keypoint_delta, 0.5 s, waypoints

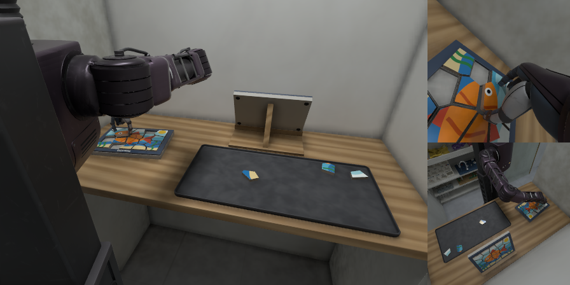R -360 440 859, -2 100 0, -96 -2 27, 34, tips 12 8 104, 13 72 106, 6 38 53, -8 35 47, -18 35 43. Base. Camera 1307, 0 50 87, 100 0 0

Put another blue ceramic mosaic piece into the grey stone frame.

R500505498503500502495499506t500496500i500503500m500500500r500499500l501499501 B500500500
